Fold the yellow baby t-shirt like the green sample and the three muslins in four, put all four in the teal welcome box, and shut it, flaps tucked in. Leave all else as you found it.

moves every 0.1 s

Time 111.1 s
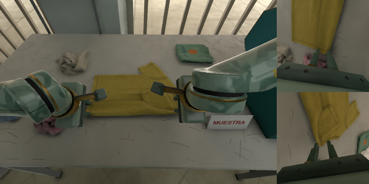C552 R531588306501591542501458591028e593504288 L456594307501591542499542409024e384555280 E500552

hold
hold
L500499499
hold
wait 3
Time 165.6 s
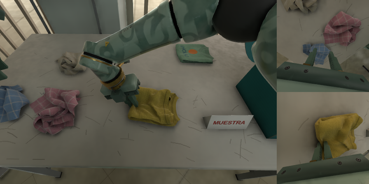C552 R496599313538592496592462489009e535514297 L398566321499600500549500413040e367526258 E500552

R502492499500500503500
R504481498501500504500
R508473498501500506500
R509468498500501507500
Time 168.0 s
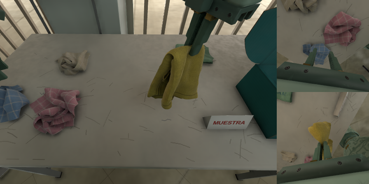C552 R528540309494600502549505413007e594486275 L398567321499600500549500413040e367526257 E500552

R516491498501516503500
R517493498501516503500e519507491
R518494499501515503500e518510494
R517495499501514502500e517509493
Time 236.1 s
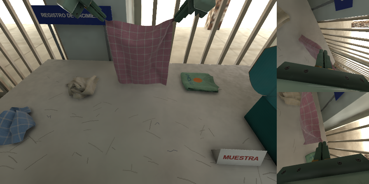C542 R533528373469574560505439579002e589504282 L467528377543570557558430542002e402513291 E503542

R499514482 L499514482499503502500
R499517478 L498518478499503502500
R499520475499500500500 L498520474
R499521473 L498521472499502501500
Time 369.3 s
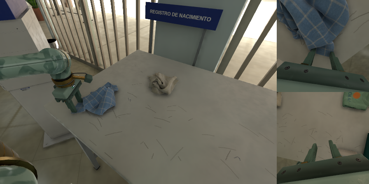C542 R584560268508594533597500477040e618511189 L432605344500600501489501401046e377540297 E535542

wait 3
L500502500500500500500
hold
hold
L500503500500500500493
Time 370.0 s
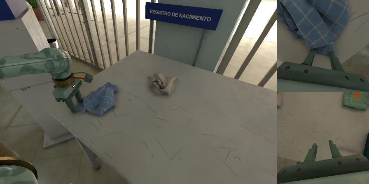C542 R584560269508594533597500477040e618511189 L432605344500600500489500401046e378540298 E535542

hold
hold
hold
L500502500500500500496
hold
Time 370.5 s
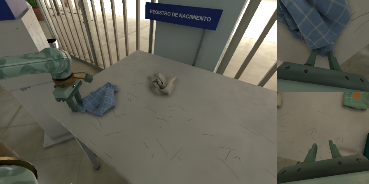C542 R584560269508594533597500477040e618511189 L432605344500600500489500401036e378540298 E535542

L499503500500500500494
hold
L499503500500500500496
hold
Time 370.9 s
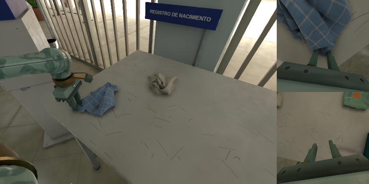C542 R584560269508594533597500477040e618511189 L432605344500600500489500401027e378540298 E535542

L500503500500500500494
hold
L500503500500500500495
hold
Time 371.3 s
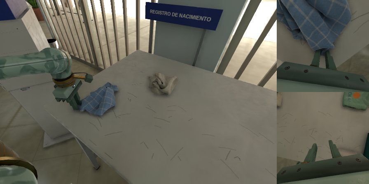C542 R584560269508594533597500477040e618511189 L432605344500600500489500401018e378540298 E535542

L499502500500500500494
hold
L500503500500500500497
hold
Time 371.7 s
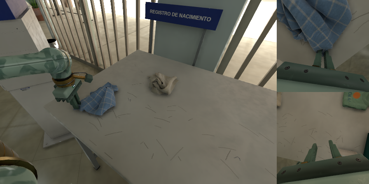C542 R584560268508594533597500477040e618511189 L432605344500600500489500401010e378540298 E535542

L500503500500500500496
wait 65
L499502499
hold
L500501500500500500495
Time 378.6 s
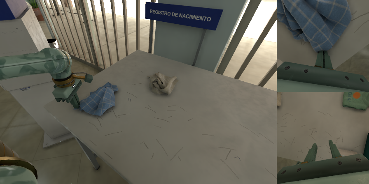C542 R584560268508594533597500477040e618511189 L432605344500600501489501401003e378540298 E535542

L500500500
L500499500
hold
hold
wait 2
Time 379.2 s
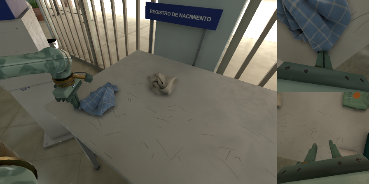C542 R584560268508594533597500477040e618511189 L432605344500600501489500401002e378540298 E535542

L500496500
L500492500
L501487500
L502482501
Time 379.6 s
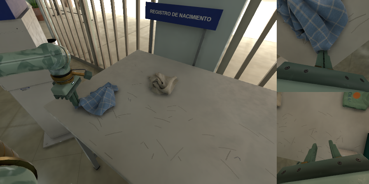C542 R584560268508594533597500477040e618511189 L432602344500600501489501401002e378540297 E535542

L503479503
L504477504
L506474504500501500500
L508471505501503499500
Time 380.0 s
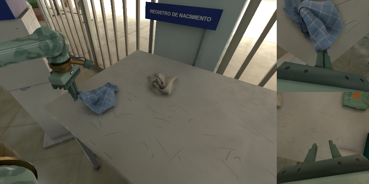C542 R584560268508594533597500477040e618511189 L435590346500600501488501401002e379539299 E535542

L511467506502503499500
L515463507502503499500
L518459509502504499500
L521456509502504498500
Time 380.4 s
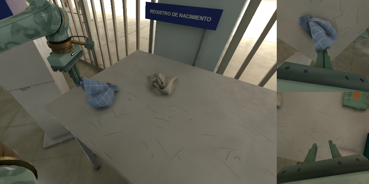C542 R584560268508594533597500477040e618511189 L442573350503600504483505402002e383537306 E535542

L523455509503503498500
L524456508503503499500
L524458507502503499500
Re500500499 L525460506502504498500e524483521
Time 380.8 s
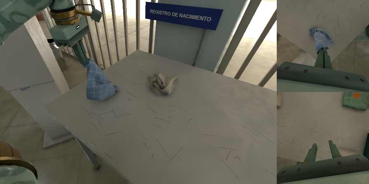C542 R584560268508594533597500477040e618511189 L452554353506600507478508403002e393535317 E535542

Re500500499 L525461504503504498500e521475515
L526461502504504499500e519469509
L528462500505505499500e519465506
L530462498505505498500e519464503
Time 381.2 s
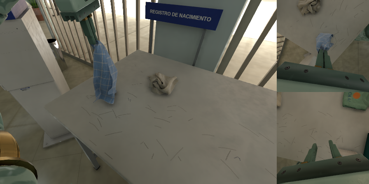C542 R584560268508594533597500477040e618511189 L464537354508599513471515405002e402521322 E535542

L532463496504505498500e521464501
L533463494504505498500e524464500
L534465493504505498500e524468499
L535469492505505498500e525471498
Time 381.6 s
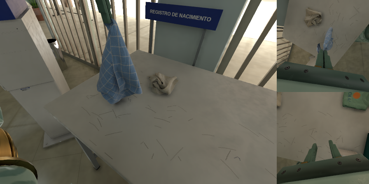C542 R584560269508594533597500477040e618511189 L479522352512598517465520409002e413506322 E535542

L535473492505505498500
L534477491504505497500
L533481489504505498500
L532485489504504498500
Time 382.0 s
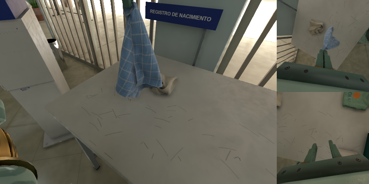C542 R584560268508594533597500477040e618511189 L494512347516596523459527413002e424497321 E535542

L533487489504504498500
L533489488503504499500
L532489487503504499500
L532489487504503499500
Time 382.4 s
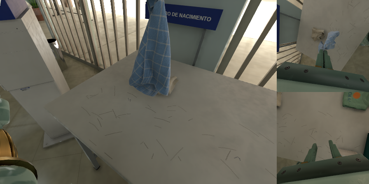C542 R584560268508594533597500477040e618511189 L509507342518595526455532417002e435491320 E535542

L533490486504503499500
L533492485503504499500
L533493485503504498500
L533494484504504498500
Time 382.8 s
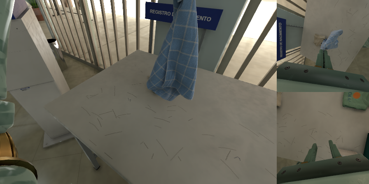C542 R584560268508594533597500477040e618511189 L524504336521593530451536421002e447487318 E535542

L533495483504504499500
L532496483503504499500
L526497486502503499500
L517498490502502499500
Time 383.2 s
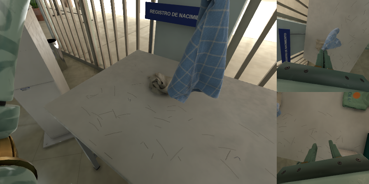C542 R584560268508594533597500477040e618511189 L536503329523592532447539425002e459485314 E535542

L508499494
hold
hold
hold
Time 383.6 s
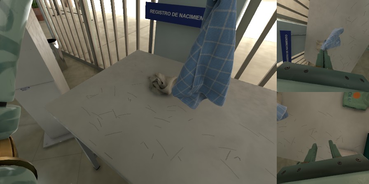C542 R584560268508594533597500477040e618511189 L538503328524591533447540425002e460485314 E535542

hold
hold
hold
E492495
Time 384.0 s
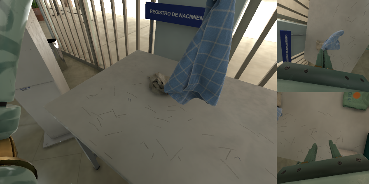C542 R584560269508594533597500477040e618511189 L537503328524591533447540425002e460485314 E535542

E468480
E437462
E413448
E408446
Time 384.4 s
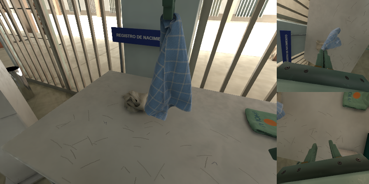C533 R571564288499594534600500504040e624515221 L510506334514591538469540414002e439489299 E520533

E427457
hold
hold
hold
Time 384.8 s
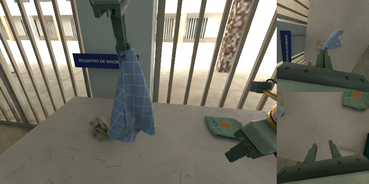C526 R557567300492594533597500523040e623517245 L489509333506591540486540410002e426491285 E508526

hold
hold
hold
hold
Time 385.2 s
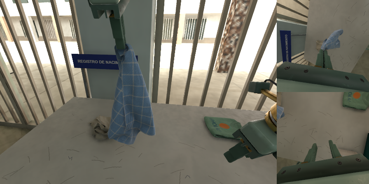C526 R557567301492594533597500523040e623517245 L488509333506591540487540410002e426491285 E508526

hold
hold
hold
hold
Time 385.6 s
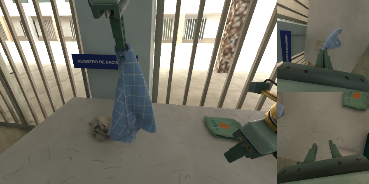C526 R557567301492594533597500523040e623517245 L488509333506591540487540410002e426491285 E508526

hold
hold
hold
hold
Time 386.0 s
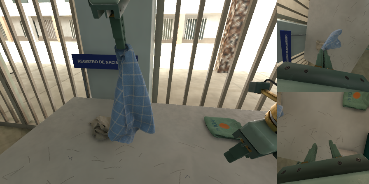C526 R557567301492594533597500523040e623517245 L488509333506591540487540410002e426491285 E508526

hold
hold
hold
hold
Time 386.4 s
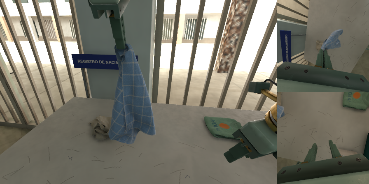C526 R557567301492594533597500523040e623517245 L488509333506591540487540410002e426491285 E508526

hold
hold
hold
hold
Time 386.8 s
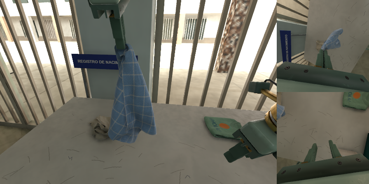C526 R557567301492594533597500523040e623517245 L488509333506591540487540410002e426491285 E508526

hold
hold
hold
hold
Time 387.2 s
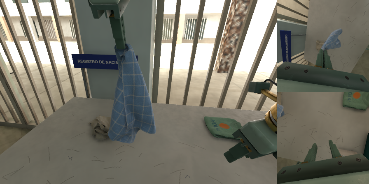C526 R557567301492594533597500523040e623517245 L488509333506591540487540410002e426491285 E508526

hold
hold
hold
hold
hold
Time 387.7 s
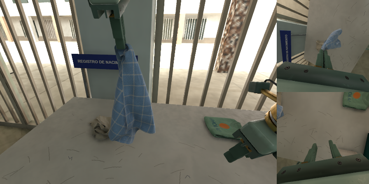C526 R557567301492594533597500523040e623517245 L488509333506591540487540410002e426491285 E508526

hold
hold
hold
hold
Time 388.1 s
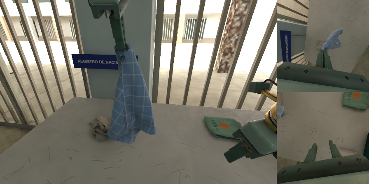C526 R557567301492594533597500523040e623517245 L488509333506591540487540410002e426491285 E508526

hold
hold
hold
R497498500501499501500 L500500500500497499500
R494497500502498501500 L500500500500494498500
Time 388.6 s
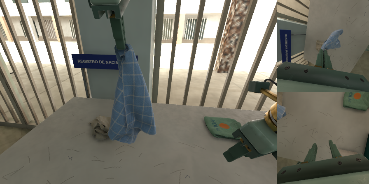C526 R556566301491594534597501524040e623517245 L488509333506591540490540409002e426491285 E508526

R491495501504497501500 L500499499499492496500
R489494501505497502500 L500499499499490495500
R488494501505496502500 L499499500499489495500
R488494502505496502500 L500499500499488496500
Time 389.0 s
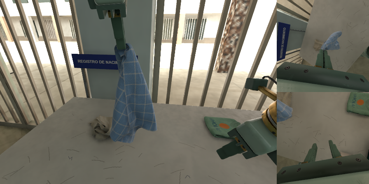C526 R551564302487591540596501530040e622517246 L488509333506592539507539408002e426490284 E508526

R488494503506496502500 L500500500499488496500e502500500
R488495503506496502500 L500500499499489495500
R487495503505496502500 L500500499499489495500e500501501
R487495502505496502497 L500499499499488495500
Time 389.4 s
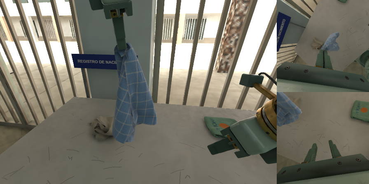C526 R546562303482587546594501535038e621517247 L488509333506592539525536410002e427490284 E508526

R488495502505496503500 L500500500499488495500e502500501
R488495503506497503500 L500499500499489495500e501503503
R488495503506497502500 L500500500499489496500
R487495503505496502500 L499500499499488496500
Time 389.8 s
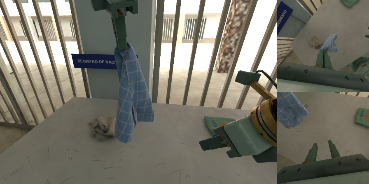C526 R541560305477582552592501540037e620517249 L488509333505592538543532416002e427490284 E508526

R487496503505496502500 L500499498499488495500
R487497503505496502500 L500499499499489495500e500500501
R487497504505496503500 L500499500499489495500
R487496504505496503500 L500499500499488495500e501502502
